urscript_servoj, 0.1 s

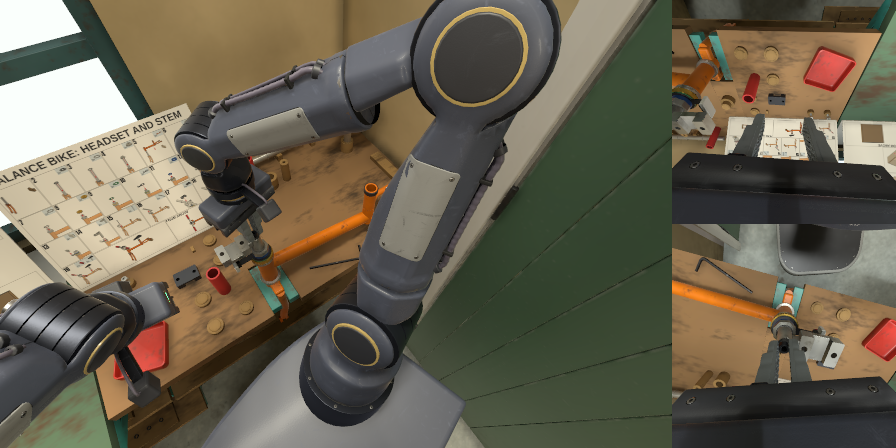R joints -4 3 8 121 -23 63 22, 331 -207 1011, -1 -1 -100, -3 100 -1, 12. L joints -45 13 4 125 -40 40 54, 338 -3 1023, 40 -16 -90, 37 93 0, 45. Torso joints 511. Base. Camera 15 -56 1512, 34 -43 -83, -78 -62 0
servoj([-0.0747, 0.0560, 0.1341, 2.1102, -0.4053, 1.0965, 0.3884]) # right
rq_move(228) # right
servoj([-0.7924, 0.2343, 0.0638, 2.1828, -0.7067, 0.7026, 0.9496]) # left
rq_move(150) # left
set_torso([0.511])
set_base([0.000, 0.000, 0.0000])

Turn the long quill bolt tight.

servoj([-0.0869, 0.0516, 0.1155, 2.1110, -0.3961, 1.0908, 0.8568]) # right
rq_move(255) # right
